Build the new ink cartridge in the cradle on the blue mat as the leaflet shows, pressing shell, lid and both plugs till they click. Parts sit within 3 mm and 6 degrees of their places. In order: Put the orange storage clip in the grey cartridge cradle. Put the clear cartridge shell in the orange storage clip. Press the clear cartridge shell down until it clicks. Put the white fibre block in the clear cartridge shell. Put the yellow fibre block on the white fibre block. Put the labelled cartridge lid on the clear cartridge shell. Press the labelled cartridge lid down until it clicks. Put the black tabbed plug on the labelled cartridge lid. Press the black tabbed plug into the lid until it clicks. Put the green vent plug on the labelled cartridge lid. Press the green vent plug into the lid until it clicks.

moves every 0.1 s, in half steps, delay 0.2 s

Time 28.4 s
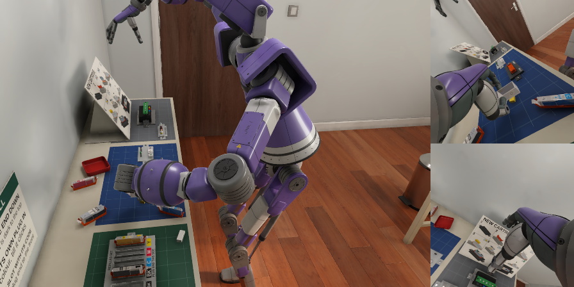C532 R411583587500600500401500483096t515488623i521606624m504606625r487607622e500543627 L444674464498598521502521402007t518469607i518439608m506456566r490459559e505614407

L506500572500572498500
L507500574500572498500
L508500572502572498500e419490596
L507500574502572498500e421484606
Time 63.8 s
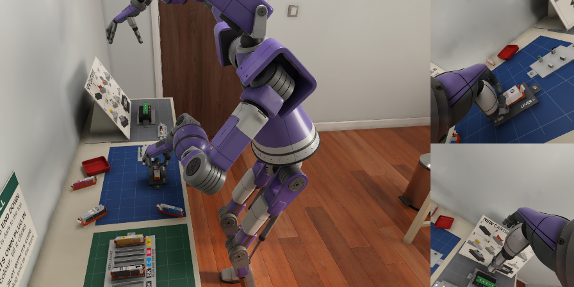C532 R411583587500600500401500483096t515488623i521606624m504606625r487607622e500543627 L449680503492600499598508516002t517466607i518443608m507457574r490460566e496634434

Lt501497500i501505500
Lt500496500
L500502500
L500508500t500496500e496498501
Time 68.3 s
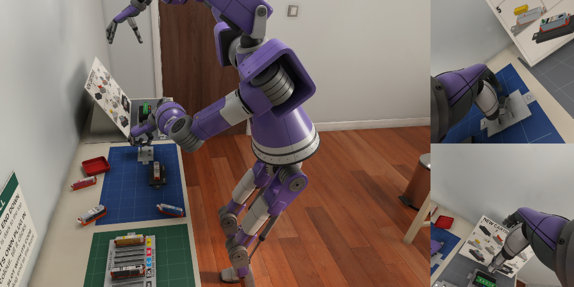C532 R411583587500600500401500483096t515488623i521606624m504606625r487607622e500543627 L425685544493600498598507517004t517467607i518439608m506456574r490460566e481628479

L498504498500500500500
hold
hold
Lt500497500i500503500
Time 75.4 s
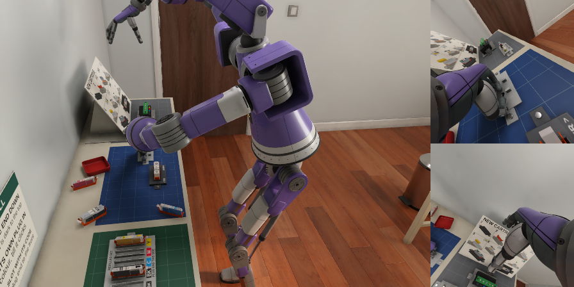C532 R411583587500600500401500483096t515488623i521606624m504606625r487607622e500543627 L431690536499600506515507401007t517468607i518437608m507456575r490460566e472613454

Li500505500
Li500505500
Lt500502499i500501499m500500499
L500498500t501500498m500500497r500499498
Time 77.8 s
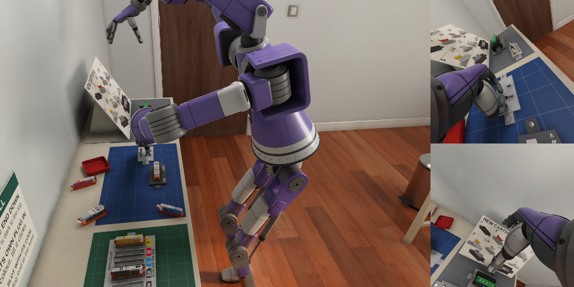C532 R411584587500600500401500483096t515488623i521606624m504606625r487607622e500543627 L433683535498600506532506405005t517467607i518439608m506456572r490460565e468602449

Le499500504
hold
hold
hold
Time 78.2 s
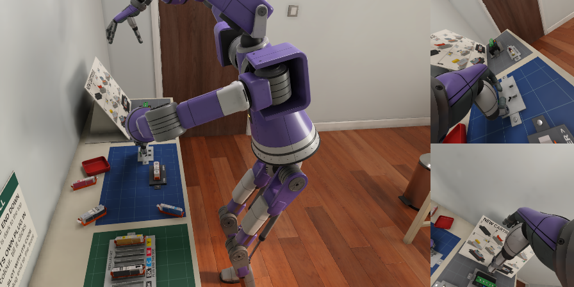C532 R411584587500600500401500483096t515488623i521606624m504606625r487607622e500543627 L431682535499600507526507404008t517469606i518437608m506456574r490459566e468603450

L500504500500508500500
L500506502500514500500
L499508504500518500500
L499510504500522500500
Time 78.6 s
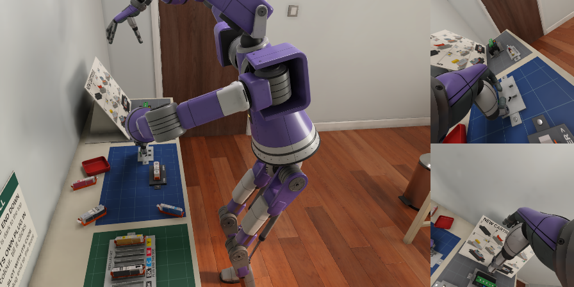C532 R411583587500600500401500483096t515488623i521606624m504606625r487607622e500543627 L431683535499600507522507403008t517469606i518437608m506456574r490459566e469605451

L499510504500524500500
L500510502500522500500
L500510502500522502500
L499510504500522502500
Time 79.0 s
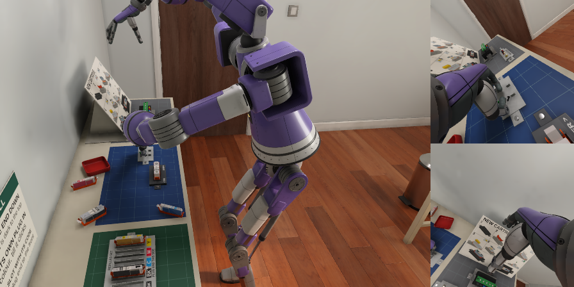C532 R411584587500600500401500483096t515488623i521606624m504606625r487607622e500543627 L431685536500600507506507400008t517469606i518437608m506456574r490459566e470610454

L499510504500522500500
L500510502500520500500
L500514502500514500500
L500516500
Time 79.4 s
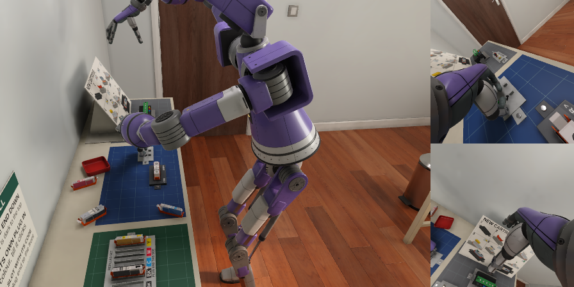C532 R411584587500600500401500483096t515488623i521606624m504606625r487607622e500543627 L431687537501600507489507401008t517469606i518437608m506456574r490459566e471614460

L500518500
L500516500
hold
hold
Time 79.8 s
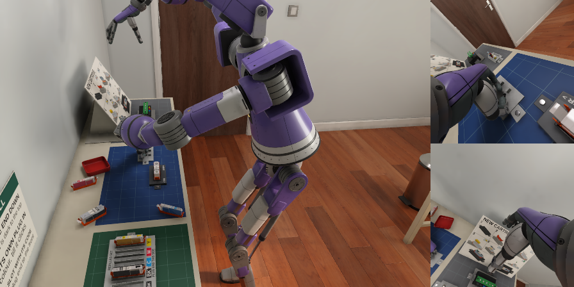C532 R411583587500600500401500483096t515488623i521606624m504606625r487607622e500543627 L431690537501600507486507401007t517469606i518437607m506456574r490459566e472616462

L500502500
L500500500i500499501
L500498500
L502496498
L500498498496502501500
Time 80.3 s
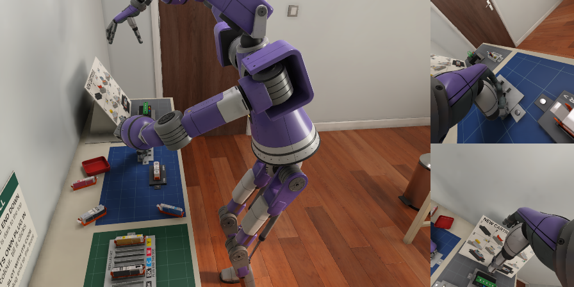C532 R411584587500600500401500483096t515488623i521606624m504606625r487607622e500543627 L431690537501600507486507401008t517469606i518437608m506456574r490459566e472616462

L499500496494502501500
L500502498496500501500
L500504500
L500506500i500501500
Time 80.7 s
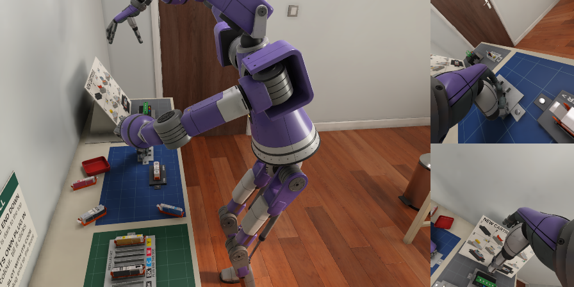C532 R411583587500600500401500483096t515488623i521606624m504606625r487607622e500543627 L431690536500600504486504401008t517469606i518436608m506456574r490459566e472615462

hold
L502508500
hold
hold
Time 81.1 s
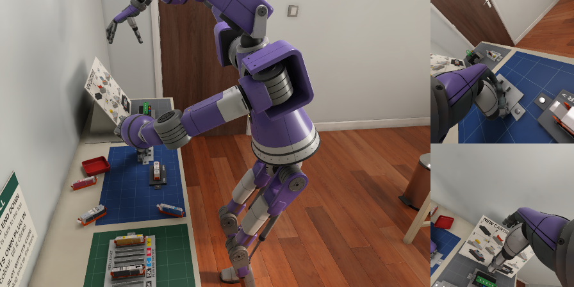C532 R411584587500600500401500483096t515488623i521606624m504606625r487607622e500543627 L431690536500600505486505401007t517469606i518438608m506456574r490459566e472615463

Li500499500
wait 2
L504496501
L504490501498500500500e493486493
L502490500498494500500e494484489
L500494500500488500500
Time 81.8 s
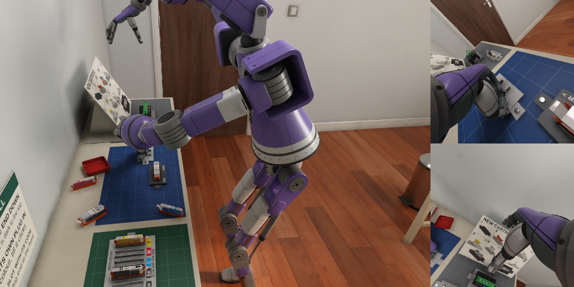C532 R410584587500600500401500483096t515488623i521606624m504606625r487607622e500543627 L431690536500600505486505401007t517469606i518437607m506456574r490459566e471614462

L500498500500486500500
L500500498500484500500
L500500500502482500500
L500500500502482500500
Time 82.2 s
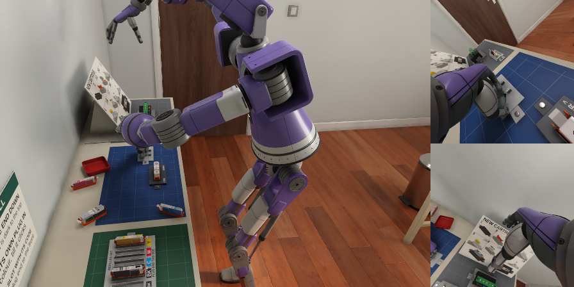C532 R411583587500600500401500483096t515488623i521606624m504606625r487607622e500543627 L431689536500600504496504400008t517469606i518437608m506456574r490459566e471613459

L500500498500484500500
L500500500500484500500
L500500500500482500500
L500500500500482500500
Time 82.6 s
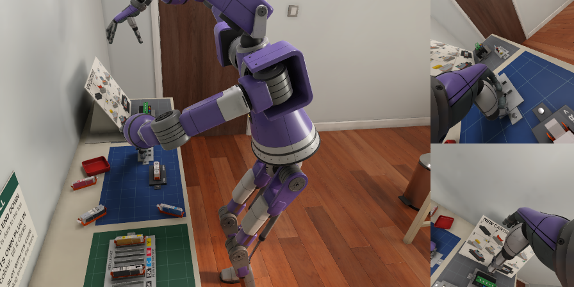C532 R411583587500600500401500483096t515488623i521606624m504606625r487607622e500543627 L431689536499600505509505400008t517469606i518437608m506456574r490459566e471611456

L502500498500484500500e493480493
L502500498502484500500
L500504500502486500500
L500508500500490500500
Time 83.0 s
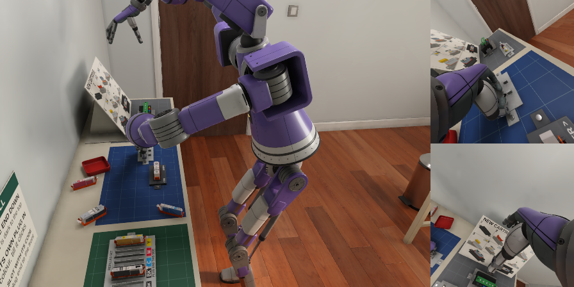C532 R411583587500600500401500483096t515488623i521606624m504606625r487607622e500543627 L431688536499600505520505402008t517469606i518437608m506456574r490459566e469608454

L500510502
L502510500
L500508500
hold
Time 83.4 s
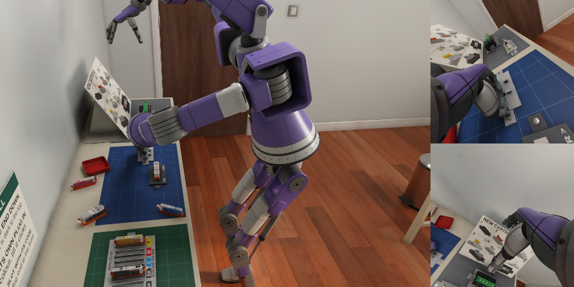C532 R411584587500600500401500483096t515488623i521606624m504606625r487607622e500543627 L432690536499600505526505403008t517469606i518437608m506456574r490459566e469608454

hold
hold
hold
L500502500
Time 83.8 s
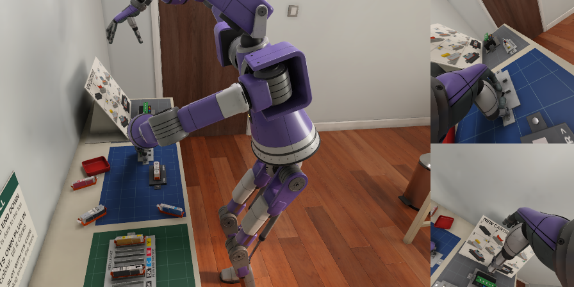C532 R411583587500600500401500483096t515488623i521606624m504606625r487607622e500543627 L431691536499600505525505403008t517469606i518437608m506456574r490459566e469608455

hold
Lt500500501
hold
Lm500501500
hold
Lt500498500i500502500
Lt500495500i500505500
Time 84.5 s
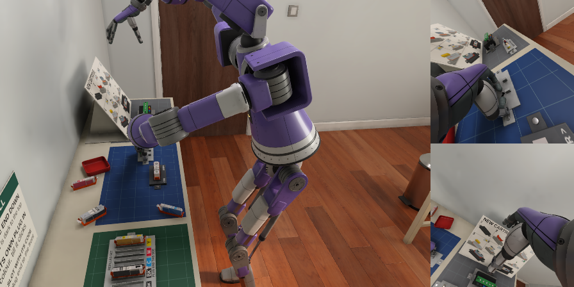C532 R411583587500600500401500483096t515488623i521606624m504606625r487607622e500543627 L431691536498600505525505403007t517469606i518437608m506457574r490459566e469608455

Lm500499500
Li500505500
Li500505500
Lt500501500i500502500
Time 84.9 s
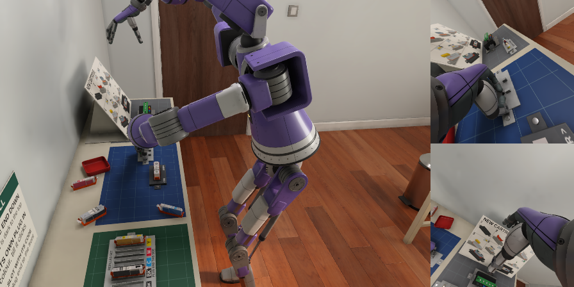C532 R411584587500600500401500483096t515488623i521606624m504606625r487607622e500543627 L431691536498600505525505403001t517465606i518441608m506456574r490459566e470608455

Lt500501499i500501499m500500499r500500499
Lt501499498i501502498m500500497r500500497
Lt501497499i501504498
Lt500498500m500500497r500500497
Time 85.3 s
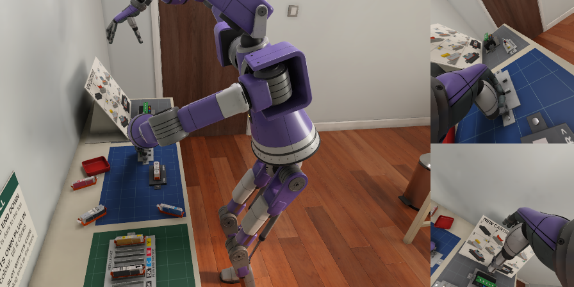C532 R411584587500600500401500483096t515488623i521606624m504606625r487607622e500543627 L431691536499600505525505403000t517465606i519443607m506456574r490459566e470608455

Lt500500501i500501500m500500497r500500497
Lt500500501i500500501m500500497
Li500500501r500499498
Lt500499500
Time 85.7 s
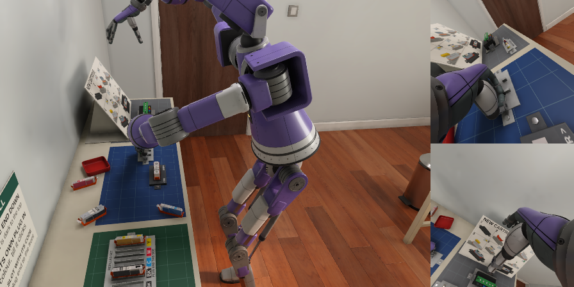C532 R411583587500600500401500483096t515488623i521606624m504606625r487607622e500543627 L431691536498600505525505403000t518463605i519446606m506456570r490459562e470608455

Li500502500m500500499
L500494500t500498499i500502499m500500498r500500499
L500488500t500497499i500503499r499500498
L500490500m500500498
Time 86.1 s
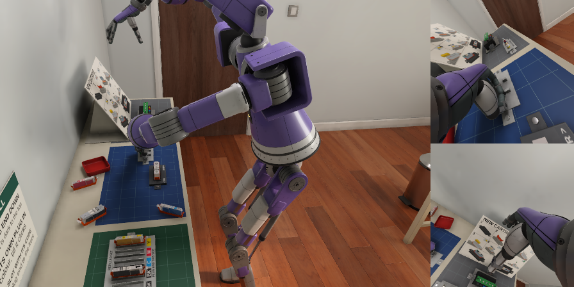C532 R411584587500600500401500483096t515488623i521606624m504606625r487607622e500543627 L432691536499600505525505403000t518462605i519447607m506456568r490458560e469608454

Lr500499498
Li500502499m500499498
L500496500t500497499i500503499
L500490500
L500480500
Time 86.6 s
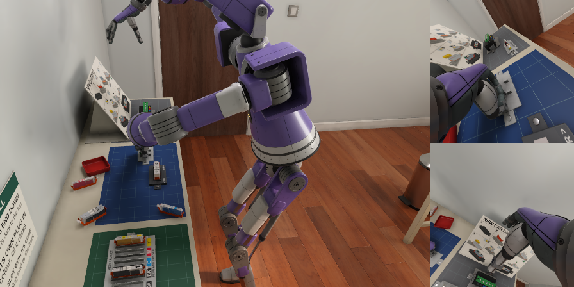C532 R411583587500600500401500483096t515488623i521606624m504606625r487607622e500543627 L432689536499600505525505403000t518461605i519448607m506456565r490458558e469607454

L502474500500496500500
L505474497500488500500
L513486494500478500500e497480483
L522496492500470500500e509508471
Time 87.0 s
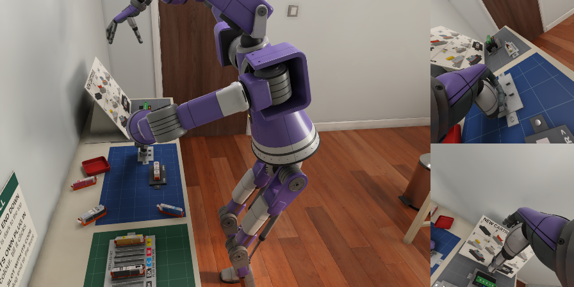C532 R411583587500600500401500483096t515488623i521606624m504606625r487607622e500543627 L432685536498600505528505404000t518461606i519448607m506455564r490458558e468602452

L528500491500460498500
L528500491502454500500
L524500490502450502500
L526500488500448502500
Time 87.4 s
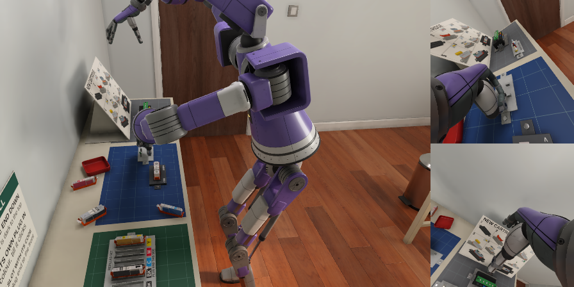C532 R411584587500600500401500483096t515488623i521606624m504606625r487607622e500543627 L437684534498600504549505413000t518461606i519448607m506455564r490458558e472608445

L526498488500448500500
L528500489500450500500e531548499
L528500489500452502500e527542507
L528500491500450502500e528542515
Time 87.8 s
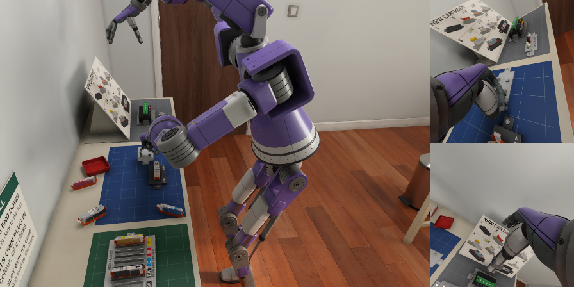C532 R411583587500600500401500483096t515488623i521606624m504606625r487607622e500543627 L442684532496600504577505437000t518461606i519448607m506455564r490458558e480621442

L528500491500450502500e525540521
L530502489500450500500e524540524
L530502489500452500500e524538528
L528500491500452502500e523534532
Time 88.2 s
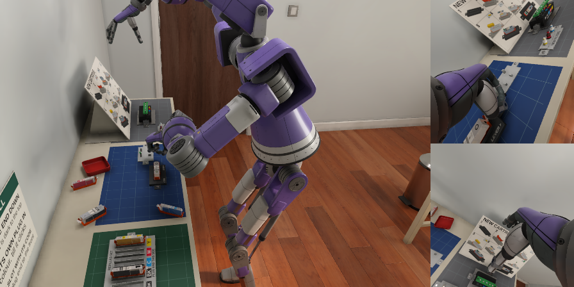C532 R411584587500600500401500483096t515488623i521606624m504606625r487607622e500543627 L449684529494600502596506473000t518461606i519448607m506455564r490458558e486630446

L528500491500454502500e522530536
L526504492498458500500e521528534
L519514493498466500500e519524530
L513524494498478500500e517518521
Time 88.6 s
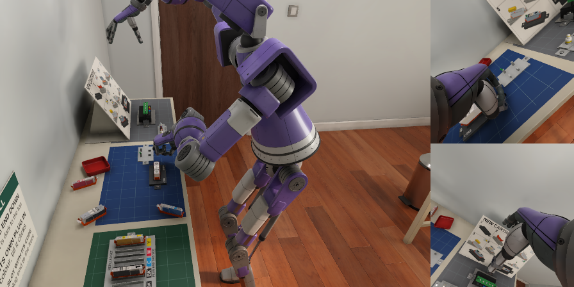C532 R411583587500600500401500483096t515488623i521606624m504606625r487607622e500543627 L454683527493600501600507503000t518461606i519448607m506455564r490458558e490636453

L507528497500490500500e512512510
L502524500500496500500e507508505
L500512500
L500502500
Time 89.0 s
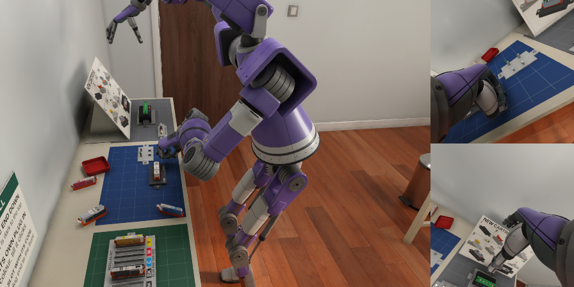C532 R411584587500600500401500483096t515488623i521606624m504606625r487607622e500543627 L456688526493600499598507517000t518461606i519448607m506455564r490458558e493639455

hold
hold
R504512499500494502500
R512528500499488506500
R520548503496480511500
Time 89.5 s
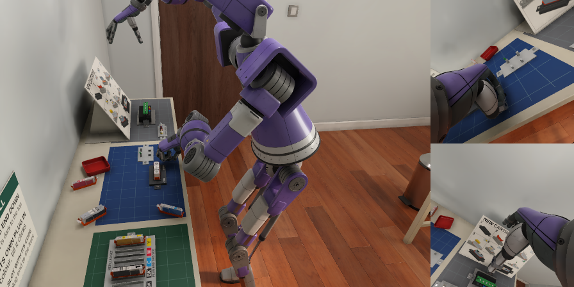C532 R411584587499600500402499481096t515488623i521606624m504606625r487607622e500544628 L457689526493600499598507517000t518461606i519448607m506455564r490458558e493640455

R526560504495474515500
R528564501496472513500
R525558496496474513500
R521552496494476511500e490688500
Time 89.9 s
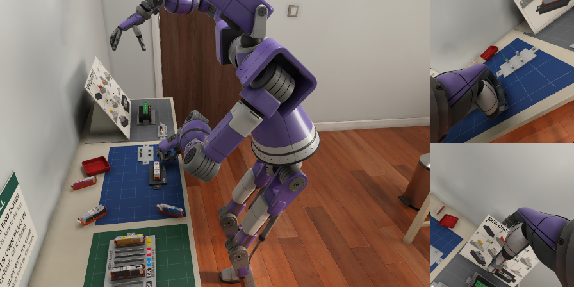C532 R415594587491600497406490468096t515488623i521606624m504606625r487607622e505565636 L457689526493600499598507517000t518461606i519448607m506455564r490458558e493640455

R523560496494472511500e501676482
R532580503491466515500e528668466
R538596503487462518500
R539602497485460518500
